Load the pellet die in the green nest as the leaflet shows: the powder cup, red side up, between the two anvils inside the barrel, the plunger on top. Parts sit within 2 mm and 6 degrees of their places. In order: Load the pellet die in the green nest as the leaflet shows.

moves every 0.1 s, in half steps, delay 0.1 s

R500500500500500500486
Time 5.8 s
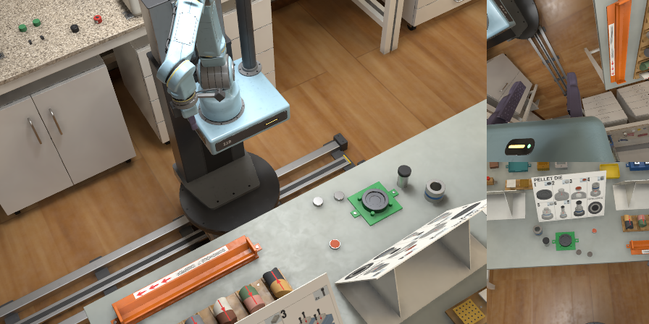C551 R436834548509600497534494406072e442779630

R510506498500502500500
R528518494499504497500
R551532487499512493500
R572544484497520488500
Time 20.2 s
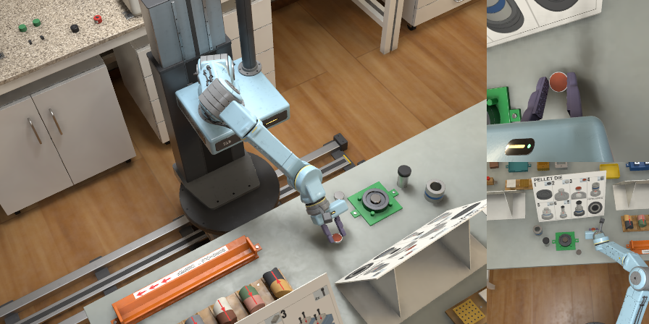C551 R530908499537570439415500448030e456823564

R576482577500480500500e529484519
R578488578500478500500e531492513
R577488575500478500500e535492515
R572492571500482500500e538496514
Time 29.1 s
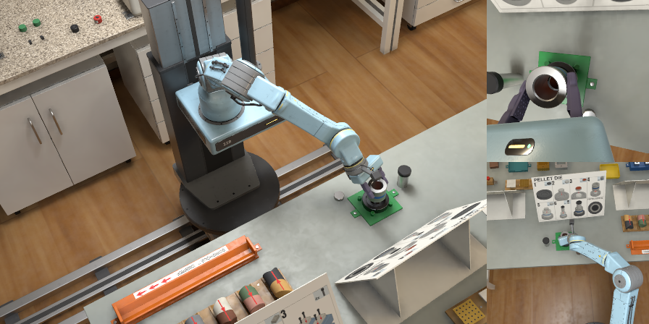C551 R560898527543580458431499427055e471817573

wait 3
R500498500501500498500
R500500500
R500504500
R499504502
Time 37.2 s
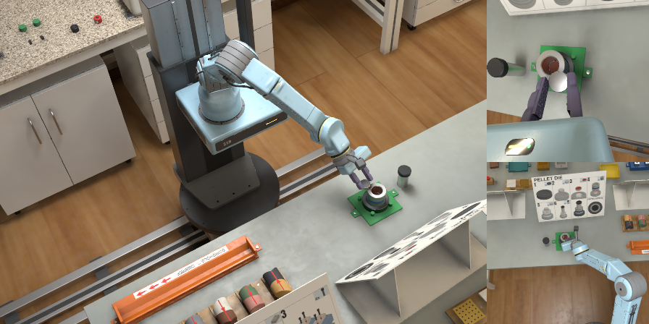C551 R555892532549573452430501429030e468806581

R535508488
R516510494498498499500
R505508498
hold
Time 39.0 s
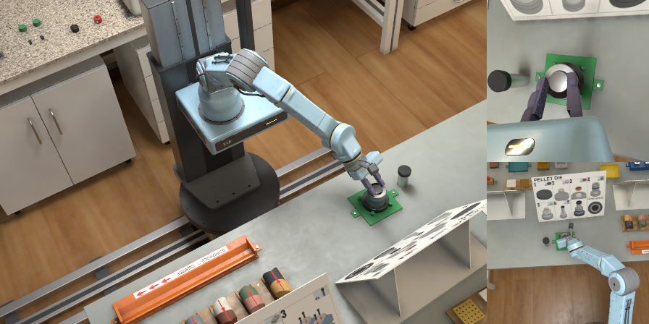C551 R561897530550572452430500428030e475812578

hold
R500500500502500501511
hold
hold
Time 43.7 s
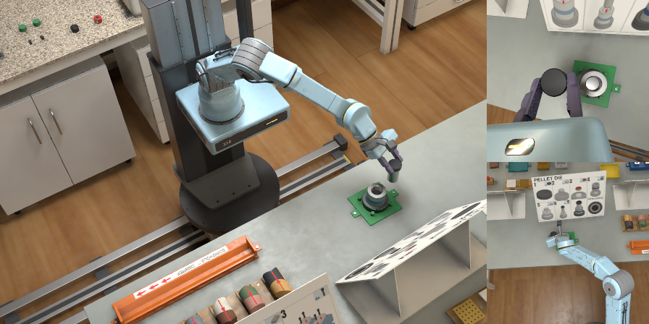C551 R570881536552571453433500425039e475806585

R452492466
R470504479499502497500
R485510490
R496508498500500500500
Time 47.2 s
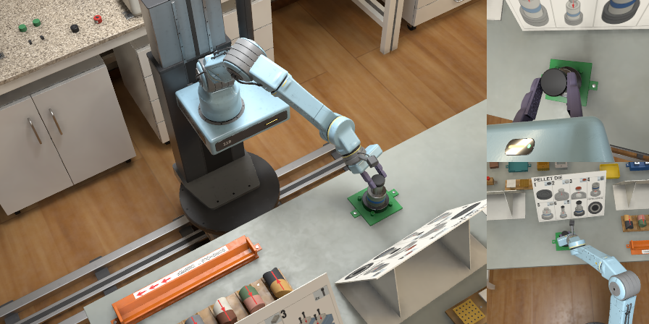C551 R560888529551571451431499428040e474807583

hold
hold
hold
R496496500
R487486505
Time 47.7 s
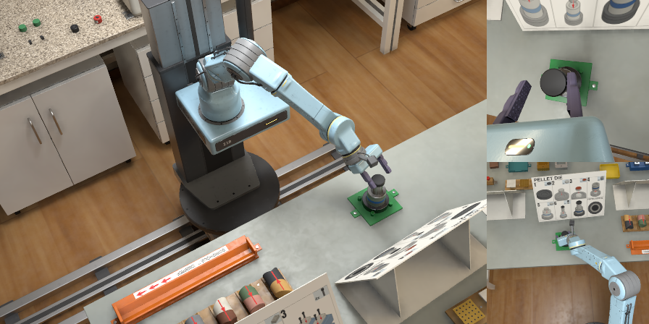C551 R560888529551571451431500428062e474807583

R474470512
R463452526
R455440538
R454438544
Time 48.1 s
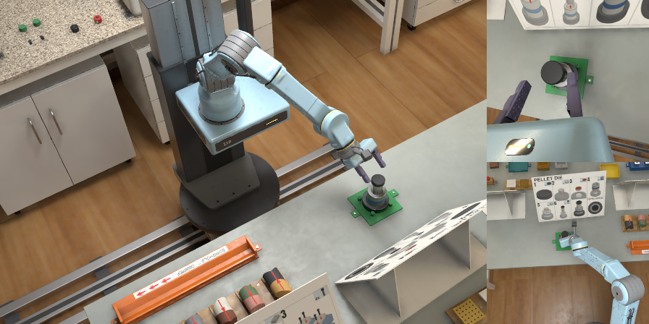C551 R555882532551571451431500428062e469801588

R457444542
R464454533
R472464524
R483478516
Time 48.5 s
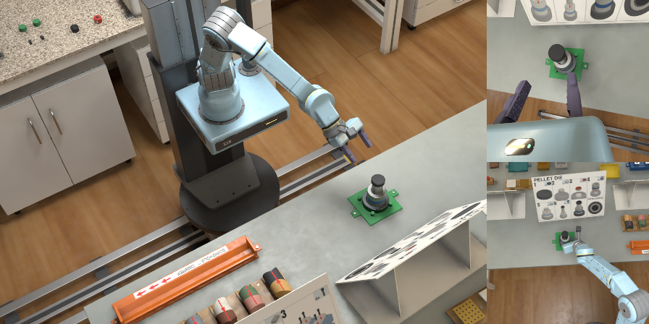C551 R546869541551571451431500428062e460791600

R491488509
hold
hold
hold
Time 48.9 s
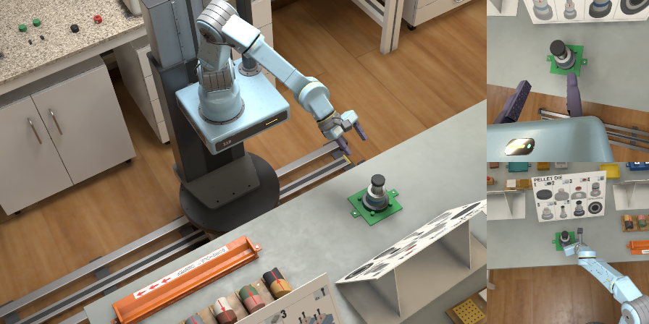C551 R543866543551571451431500428062e457789603

R500500500
hold
hold
hold
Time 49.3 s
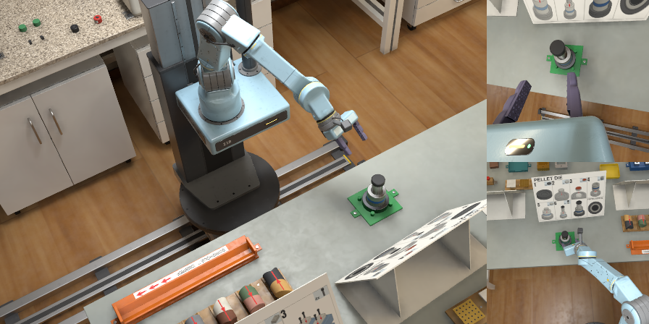C551 R543866543551571451431500428062e457789603

hold
hold
hold
hold
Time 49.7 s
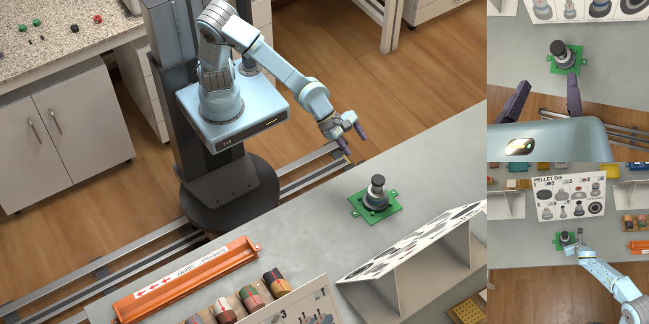C551 R543866543551571451431500428062e457789603

done
